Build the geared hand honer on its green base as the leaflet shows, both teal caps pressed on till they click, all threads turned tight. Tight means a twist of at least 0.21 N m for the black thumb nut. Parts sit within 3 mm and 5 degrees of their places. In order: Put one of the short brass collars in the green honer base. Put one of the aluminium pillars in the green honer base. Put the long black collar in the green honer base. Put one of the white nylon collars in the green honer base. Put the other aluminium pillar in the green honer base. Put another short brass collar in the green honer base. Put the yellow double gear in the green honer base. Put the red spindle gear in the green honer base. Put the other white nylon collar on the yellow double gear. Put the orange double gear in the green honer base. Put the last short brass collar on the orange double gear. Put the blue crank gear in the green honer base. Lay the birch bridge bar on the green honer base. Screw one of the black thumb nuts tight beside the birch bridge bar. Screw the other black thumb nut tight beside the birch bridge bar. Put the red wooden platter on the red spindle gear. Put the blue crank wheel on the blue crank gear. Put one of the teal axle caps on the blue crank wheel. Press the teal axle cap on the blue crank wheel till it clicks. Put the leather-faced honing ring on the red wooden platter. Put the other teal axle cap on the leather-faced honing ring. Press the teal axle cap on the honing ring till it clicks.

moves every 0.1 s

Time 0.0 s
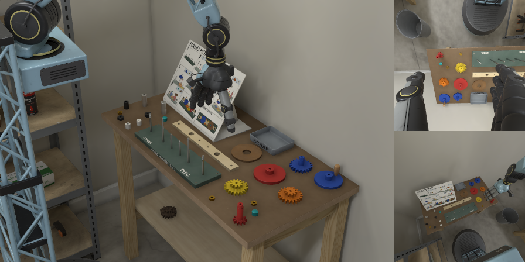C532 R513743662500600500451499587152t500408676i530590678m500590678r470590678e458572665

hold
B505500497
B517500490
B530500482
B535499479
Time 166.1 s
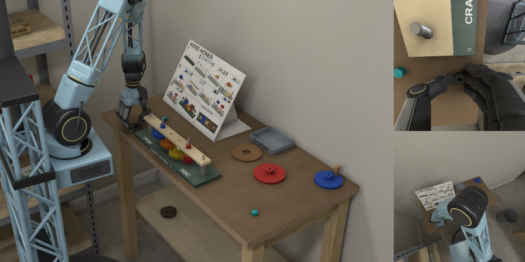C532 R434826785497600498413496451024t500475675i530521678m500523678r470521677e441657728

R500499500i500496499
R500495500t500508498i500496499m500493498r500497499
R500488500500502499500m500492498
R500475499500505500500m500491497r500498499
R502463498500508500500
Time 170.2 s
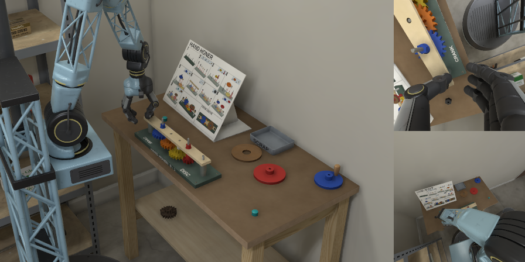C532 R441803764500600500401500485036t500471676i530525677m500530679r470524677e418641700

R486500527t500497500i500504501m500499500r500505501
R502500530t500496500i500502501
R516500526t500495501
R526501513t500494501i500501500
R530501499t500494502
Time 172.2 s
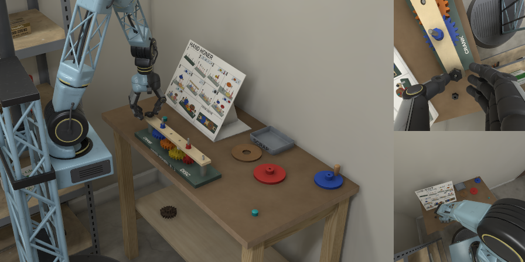C532 R450804770500600500401500484039t500467676i530529678m500529678r470529678e426643702

R484501474
R474500487t500501500
R470500501t500503500
R476500516t500505499
R486500529t500505499
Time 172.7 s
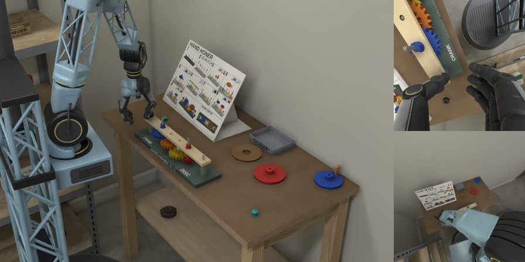C532 R439804765500600500401500485039t500467676i530529678m500529678r470529678e418641701

R502500533
R516501527e519508515
R527501513
R530501500t500496501
R525500488t500495501
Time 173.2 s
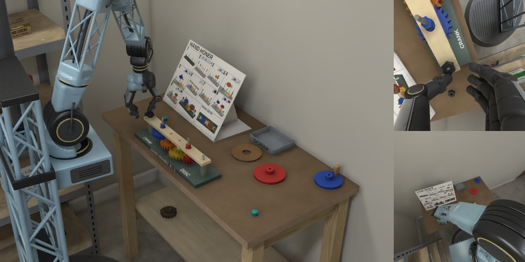C532 R446804776500600500401500484034t500472675i530529678m500529678r470529678e426644706

R517500482t500495501
R511501487t500496501
R508502495
R505501500t500500501
Rt500502500
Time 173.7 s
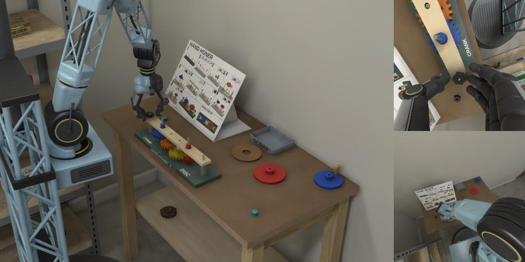C532 R452805771500600500401500484040t500466676i530529678m500529678r470529678e428644703

hold
hold
R497500498
R494499495
R494499490
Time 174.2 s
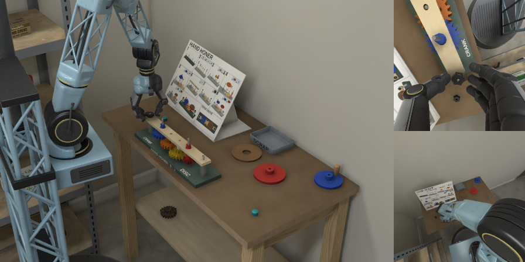C532 R451804770500600500401500484038t500468676i530529678m500529678r470529678e426644703

R495499487
R490500483t500502499
R482500484
R475500492
R471500503
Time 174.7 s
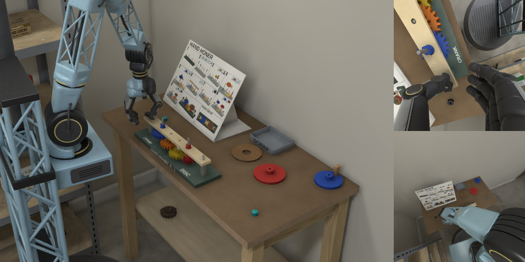C532 R444804763500600500401500485040t500466676i530529678m500529678r470529678e419641700

R477500517t500503499
R486500528t500503499
R502500531
R516500526
R527500513t500498501
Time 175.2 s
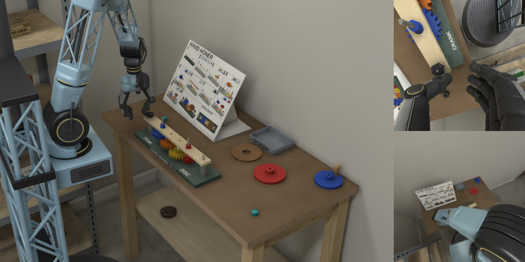C532 R440804775500600500401500484035t500471675i530529678m500529678r470529678e423643706

R530501499t500497501
R525500488
R517501482t500494502
R510501486t500496501
R507501495
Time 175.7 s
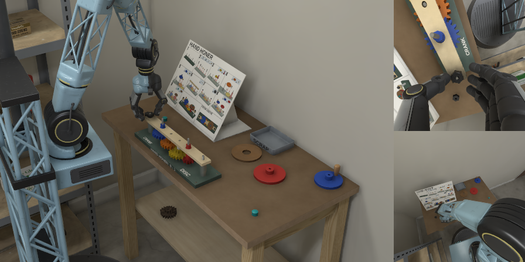C532 R451804771500600500401500484039t500467676i530529678m500529678r470529678e427644703

hold
R502500500t500501500
hold
hold
R501500500500518500500t500502500i500498500m500497500r500499501
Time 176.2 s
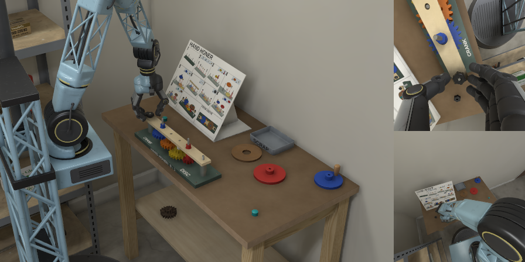C532 R452804771500600500401500484038t500467676i530529678m500529678r470529678e428644703

R500500500500536500500t500505500i500495500m500494500r500496501
R500499501500546500500t500509500i500491500r500492500
R500499500500548500500t500511500i500494500m500494500r500494500
R501499500501548500500t500506500i500495500m500494500r500494500
R500500500501547500500t500505500i500495500m500499500r500495500
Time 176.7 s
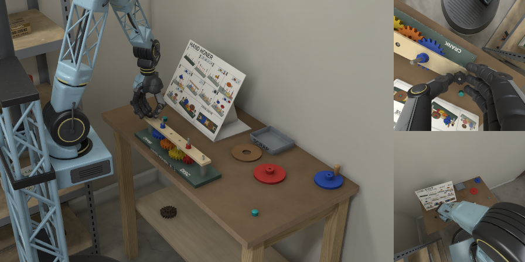C532 R452804771500600500417500556025t500476676i530522678m500524679r470522678e423643706

R500500500500546500500t500507497i500497499m500495498r500496499
R500500500500545500500t500516493i500493497m500490496r500493497
R499500500500545500500t500522490i500491496m500486495r500491496
R499499500500546500500t500520492m500487496r500493497
R499499502500546500500t500521491i500494498m500484495r500494498
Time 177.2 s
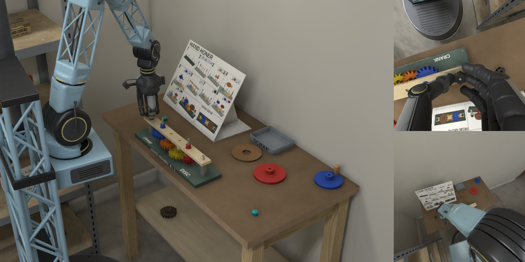C532 R452805770500600500484500599022t500479675i530512675m500524679r470512675e419643709

R500499502500546500500t500520492
R500499502501546500500t500519492i500499500r500498500
R500499503501546500500t500518493m500484495
R500499503500545500500t500516494i500501501r500501501
R501499503500545500500m500485495
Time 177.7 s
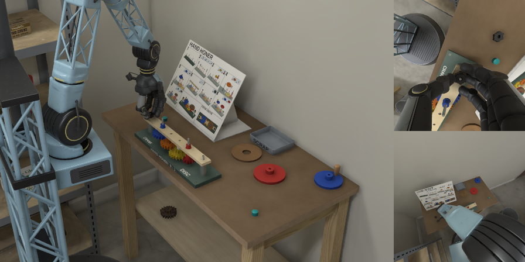C532 R452805770500600500561500579022t500479675i530510674m500524679r470510675e415642712

R501499503500546500500t500515495i500502501m500486496r500502501
R501499502500546499500t500514495m500487496
R502499502500546500500t500513495i500502501r500502500
R502499502501546500500t500512495m500488496r500502500
R502499501501546500500t500512496i500502501
